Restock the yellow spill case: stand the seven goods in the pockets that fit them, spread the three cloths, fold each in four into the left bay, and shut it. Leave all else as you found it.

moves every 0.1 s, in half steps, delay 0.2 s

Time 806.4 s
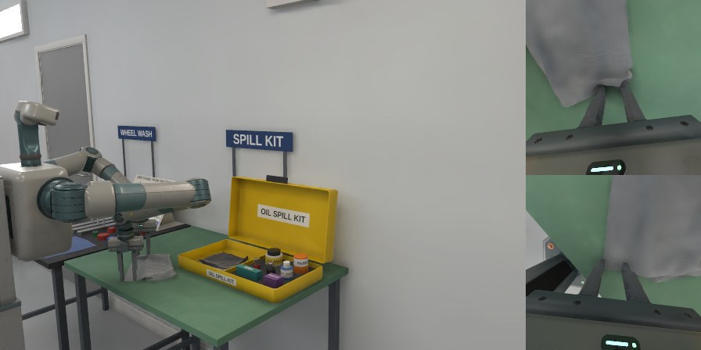C509 R362674667500600500599500511037e437579640 L360674731500600500401500489034e293561759

L498500499500500503503
hold
hold
L500502497500500500497
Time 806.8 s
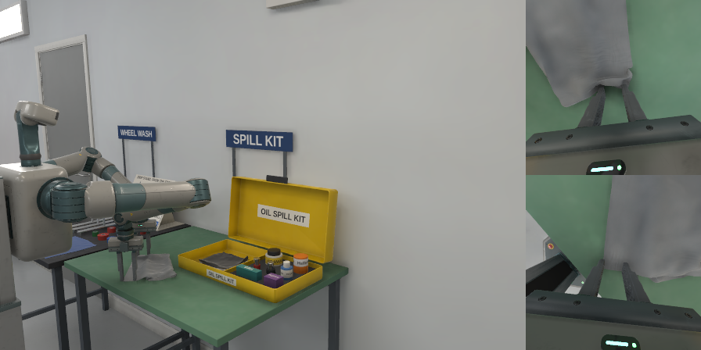C509 R362674667500600500599500511039e437579640 L360674731500600500401500489037e293561759

hold
hold
hold
R501504498500500500492 L496500502
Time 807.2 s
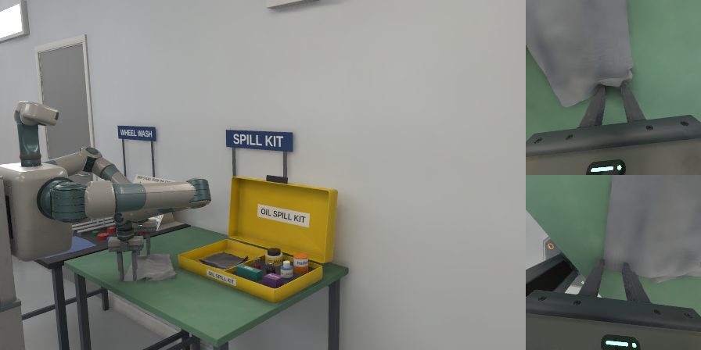C509 R362674667500600500599500511039e437579640 L360674731500600500401500489033e294561759

R501504498500500500490 L492500507
R501504498500500500493 L490500510502500501503
R500504497500500500490 L491500513
L491500513500500500497
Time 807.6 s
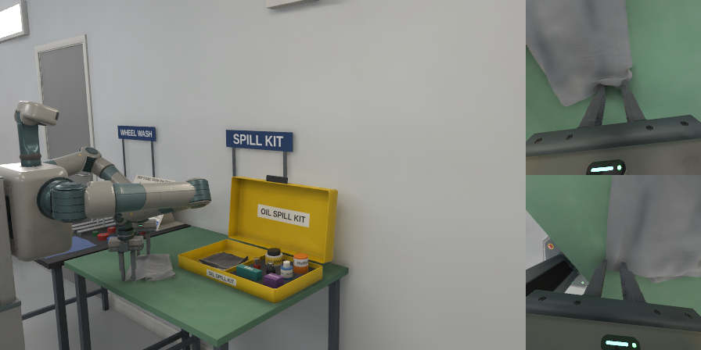C509 R362674667500600500599500511025e438579640 L360674732500600500401500489035e293561759

R500504497500500500494 L489500514
L489500514
R500504497499500502493 L491500513
R500504497499500502493 L491500513
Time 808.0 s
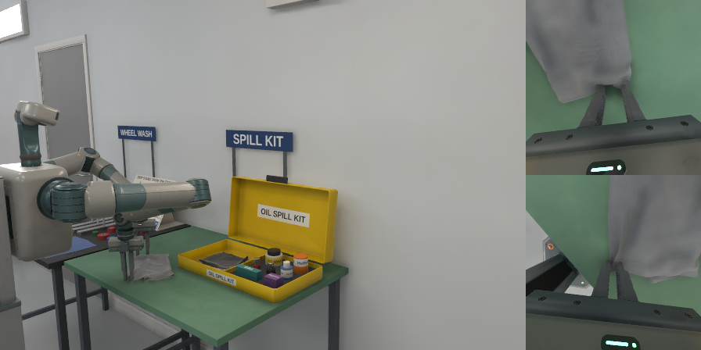C509 R362674667500600500599500511014e438579640 L358674734500600500401500489034e291561759

R500504497500500500495 L492500511
R500504497500500500500 L494500508502500501503
L495500504
hold
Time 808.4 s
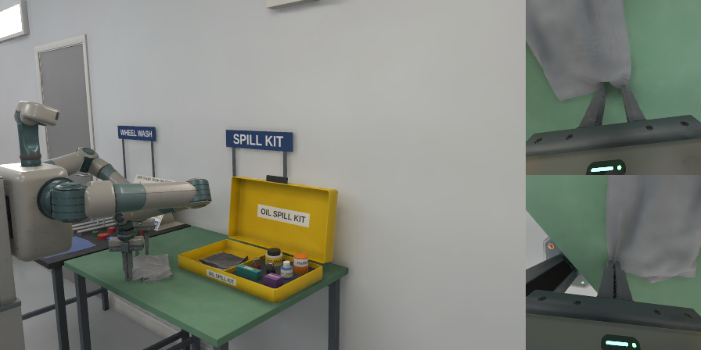C509 R363674668500600500599500511002e438579640 L357674737500600500401500489034e289561760

L498500499500500500497
hold
hold
hold
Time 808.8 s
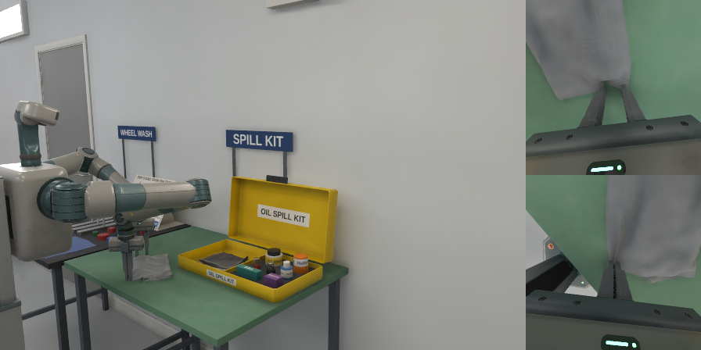C509 R363674668500600500599500511002e438579640 L357674737500600500401500489034e288561760

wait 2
L496500499500500500508
L491500498500500500516e493512502
L487500501e490514503
L487500501500500500508e490512503
L487500501e490510503
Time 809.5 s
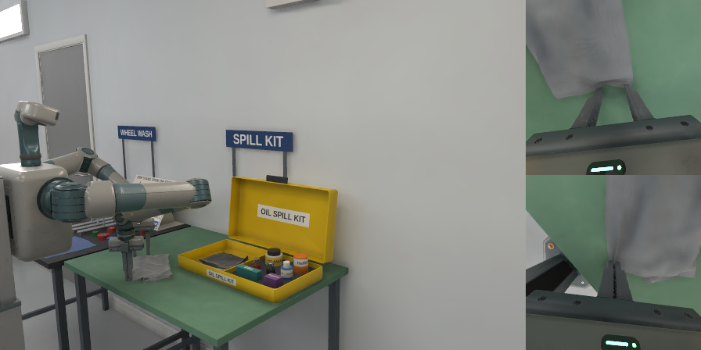C509 R363674668500600500599500511002e438579640 L356674737500600500401500489050e288561760

L488500499
L491500498
hold
L496500499
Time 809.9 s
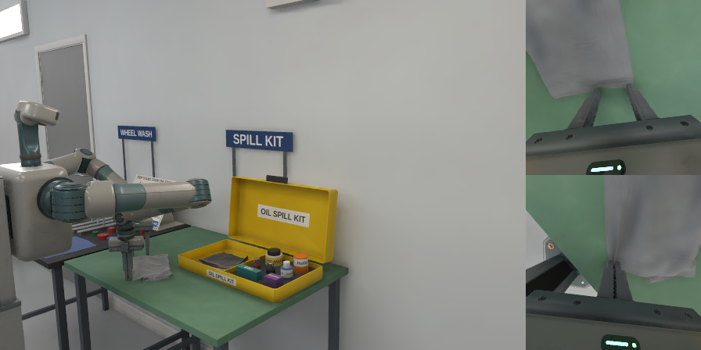C509 R363674668500600500599500511002e438579640 L354674737500600499401500489057e285562761

hold
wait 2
L500490497
L499482494502500501490
L497478488
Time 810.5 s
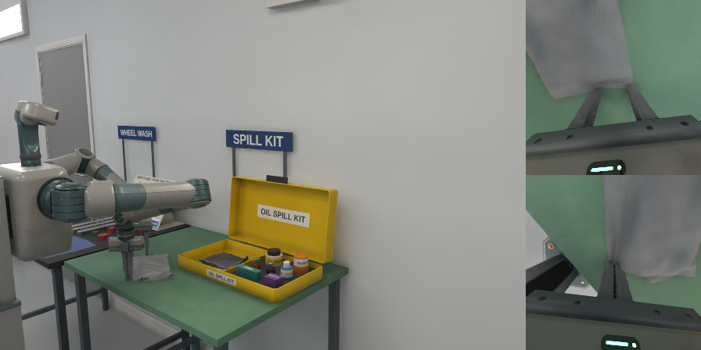C509 R363674668500600500599500511002e438579640 L354674737500600499401500489057e284562761

L493478480500500500491
L487486473500500500500
L486494472
L488506479
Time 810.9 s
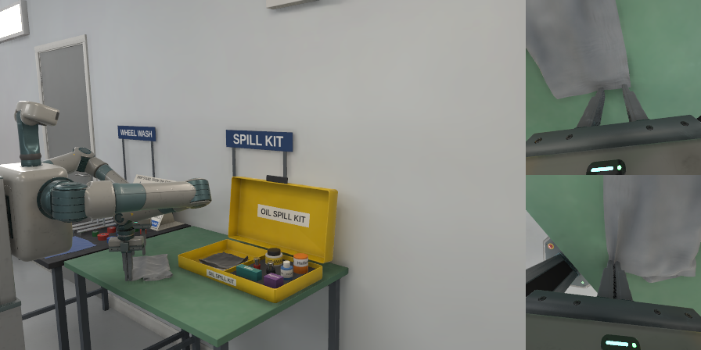C509 R363674668500600500599500511002e438579640 L353671736500600500401500489038e284561761

L492514487
L496518495
L500518497
hold
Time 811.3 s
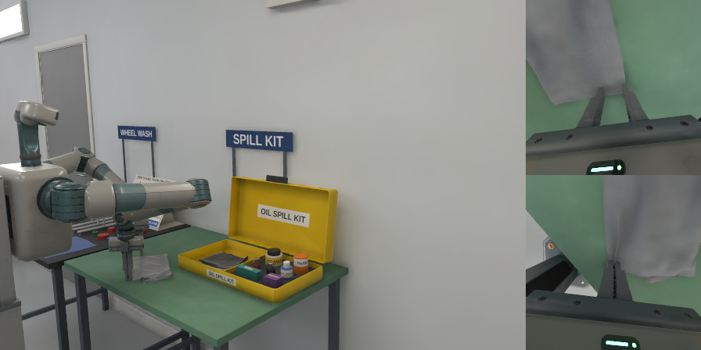C509 R363674668500600500599500511002e438579640 L351672733500600500401500489038e283561761

hold
hold
hold
L500502497500500500492
hold
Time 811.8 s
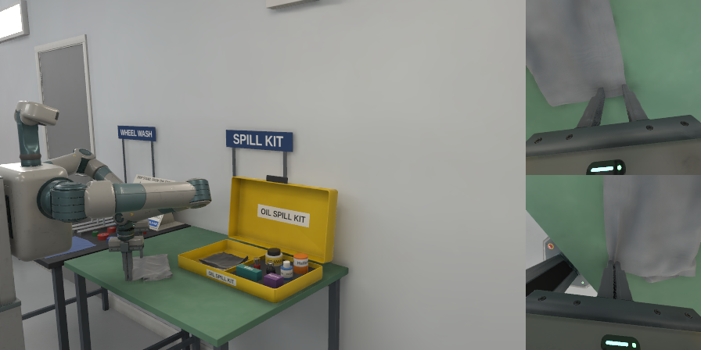C509 R363674668500600500599500511002e438579640 L351674733500600500401500489038e284563761

hold
hold
L498500499500500500494
hold
hold
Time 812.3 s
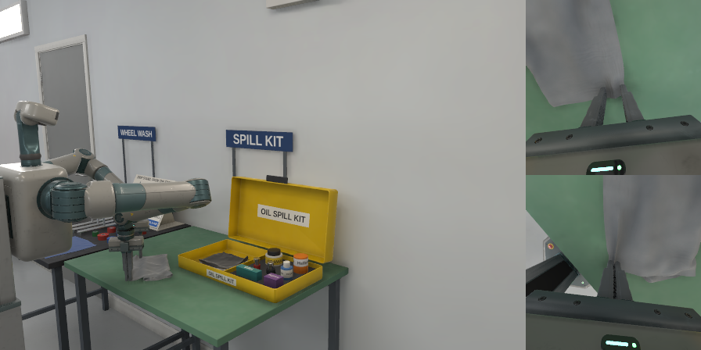C509 R363674668500600500599500511002e438579640 L351674733500600500401500489030e284563761

hold
L500502497500500500494
hold
hold
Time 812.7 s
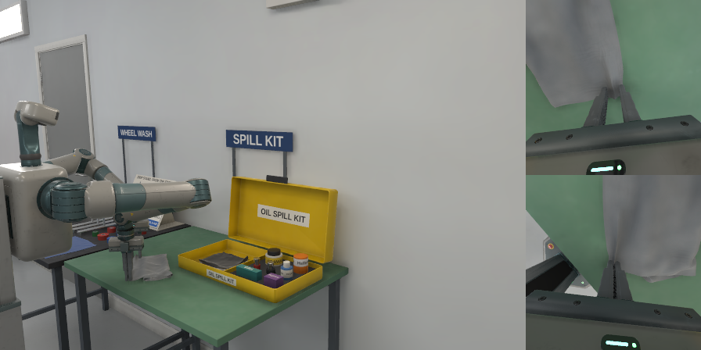C509 R363674668500600500599500511002e438579640 L351674733500600500401500489018e284563761

hold
L498500499500500500494
hold
hold
hold
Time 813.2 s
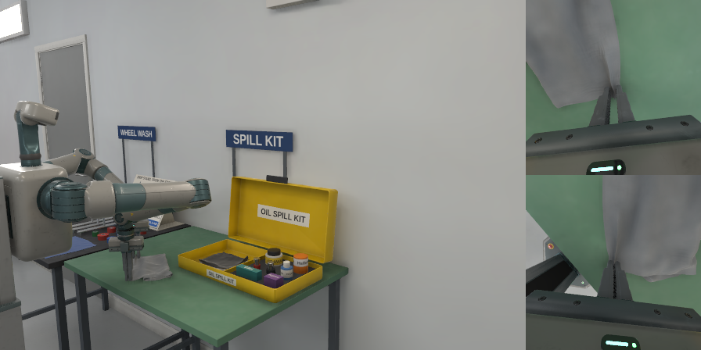C509 R363674668500600500599500511002e438579640 L351674733500600500401500489013e284563761

L500502497500500500494
L500502497500500500494
L500500497500500500495
hold
hold
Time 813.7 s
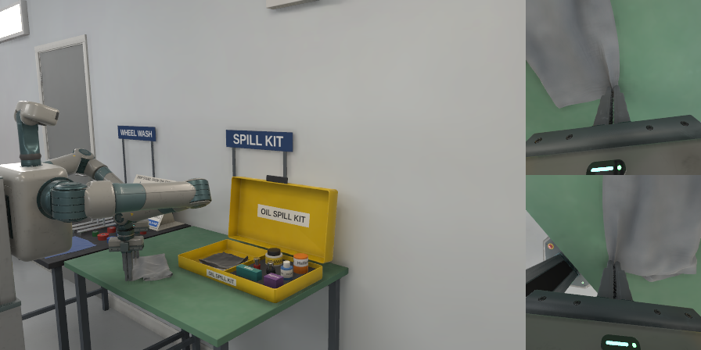C509 R363674668500600500599500511002e438579640 L351674733500600500401500489004e284563761

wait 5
R500496497 L500492500
R500484500500498500500 L499482502500498500500e505486496
R502462504500496500500e503464500 L499460504500496500500
R504438511500494500500e503446500 L500438507500494500500
R507416515500492500500 L500414510500492500500
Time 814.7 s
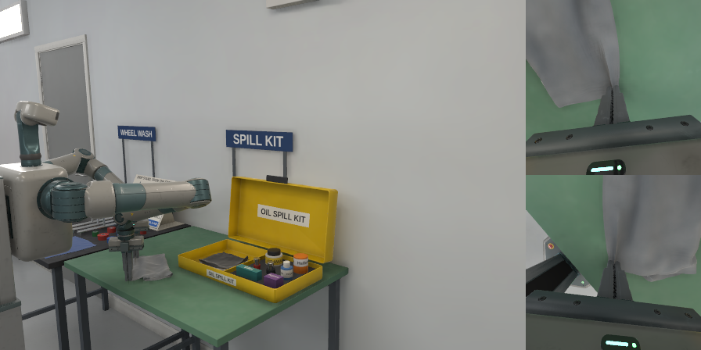C509 R363673668500600500599500511002e438579640 L351673733500600500401500489002e283562761

R507400518500492500500 L499398512502492501500
R509390519500490500500e501410488 L498388513502490501500
R510384520500490500500 L498384516502488501500
R512384524500488500500 L499384519500488500500
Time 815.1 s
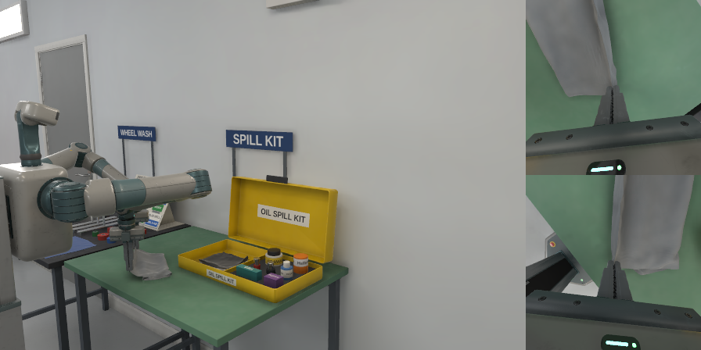C509 R364661670500600500599500515002e438569640 L351661735500600500401500485002e280554761

R514386528498486499500 L499386522500486500500e468444489
R520388537500484497500 L500388527500486500500e469444487
R527390547500482497500 L499390532501484498500e471446486
R534392555502482497500 L500390537501482498500e469454487
